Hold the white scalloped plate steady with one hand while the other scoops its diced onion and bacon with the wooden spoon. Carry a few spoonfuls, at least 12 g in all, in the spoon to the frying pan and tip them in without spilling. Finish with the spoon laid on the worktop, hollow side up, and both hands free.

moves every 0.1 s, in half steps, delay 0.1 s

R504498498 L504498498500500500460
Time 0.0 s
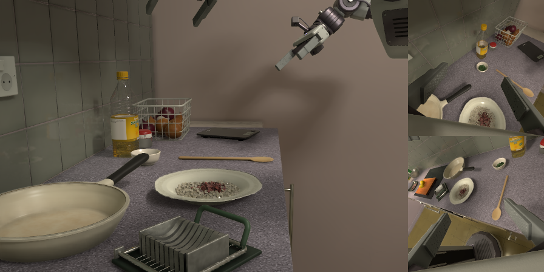C511 R565506567433555450461531587104e671474582 L483478486453557568588520543104e537397392

R500502498 L506504502500502500460
R496510496502502498500 L510514506500506500460
R486524492506506496500 L518534513498514498460
R474540489508510494460 L529556521496520496460
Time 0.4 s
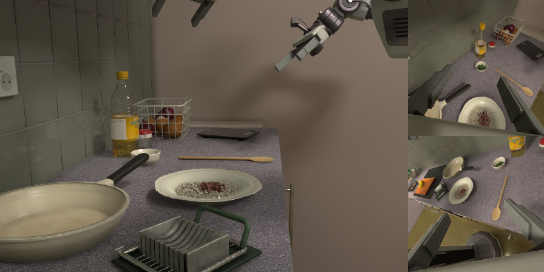C511 R564507567433556451462530587104e671474582 L484480487455557569589520541081e535398392

R462558487510514492460 L543578529494528494464
R451572484514518490460 L551592534492534494500
R447580482516520487460 L553594536492538494500
R447584482516520487460 L551592536492540494500
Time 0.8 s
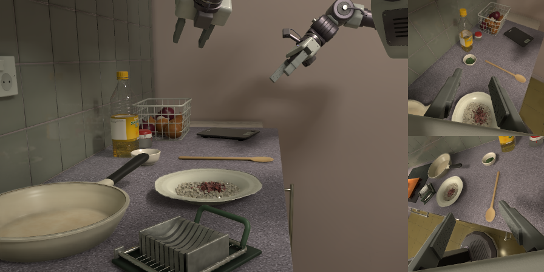C511 R556519564432563463473525593078e666479581 L492496493471562573596519522045e523409392

R447582484516520487462 L547586532492540492500
R449584482518520487500 L547582532492538492500
R447582482518522487500 L543578531492538494500
R447584482518522487500 L541576529492540494500e445580534
